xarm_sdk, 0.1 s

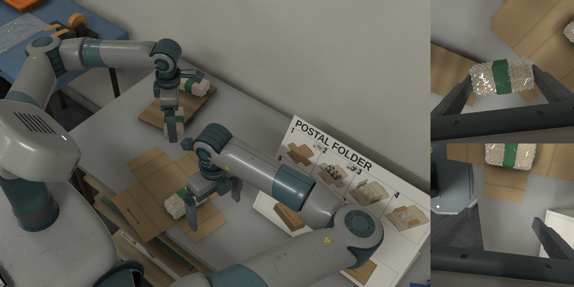R 433 -23 123, 0 0 -100, 100 -8 0, 128. L 565 297 108, 1 0 -100, -67 -74 -1, 112. Base. Camera -34 -534 1167, 45 49 -75, 73 -69 -1
right.set_servo_cartesian([433.1, -22.5, 122.9, 179.9, 0.1, 85.4])
right.set_gripper_position(850)
left.set_servo_cartesian([565.0, 297.0, 108.2, -179.3, -0.4, -42.4])
left.set_gripper_position(746)
base.move(0.0, 0.0, 0.0)

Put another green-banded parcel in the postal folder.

right.set_servo_cartesian([433.2, -22.5, 122.8, 179.9, 0.1, 85.4])
left.set_servo_cartesian([516.8, 244.1, 107.0, -179.9, 0.0, -63.9])
left.set_gripper_position(711)
base.move(-0.1, 0.1, 0.0)
